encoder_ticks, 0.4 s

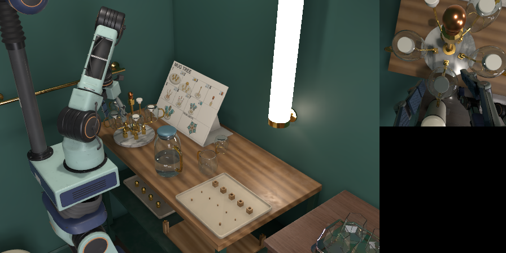R joints -26 38 36 111 -49 36 68, 343 399 950, 17 9 -98, 45 -90 0, 86. Torso joints 425. Base. Camera -392 -1197 1894, 51 70 -51, 80 -59 -2
1750,2480,2458,3309,1496,2462,2816,86,425,0,0,2048

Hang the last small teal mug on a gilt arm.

1831,2423,2528,3291,1583,2534,2691,86,425,0,0,2048
